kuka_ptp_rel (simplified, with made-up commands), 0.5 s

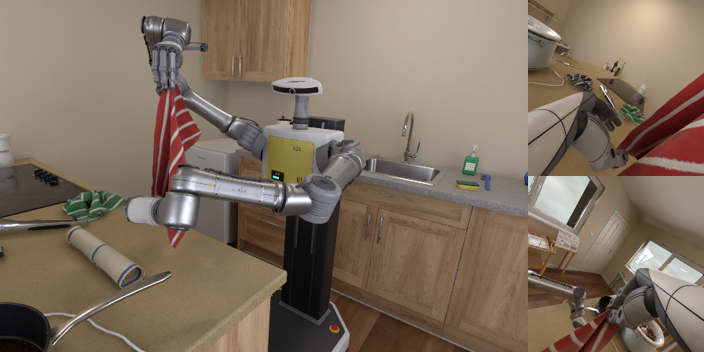R joints 115 65 -67 81 -73 64 -168, 619 -85 1386, 28 21 -94, 74 58 35, 0, tips 17 42 136, 26 56 136, 7 55 136, -11 51 131. L joints 79 30 -53 60 138 -62 10, 700 -81 1062, -66 -65 -38, -70 72 0, 42, tips 14 -22 134, 25 -80 135, 6 -80 135, -11 -81 131. Torso joints 654. Base. Camera 1162 657 1400, -77 -58 -28, -61 79 4

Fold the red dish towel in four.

R: GRIP(0.5)
L: PTP_REL {A1 0.18, A2 -0.01, A3 -0.42, A4 0.12, A5 0.33, A6 0.18, A7 0.20}
L: GRIP(42.1)
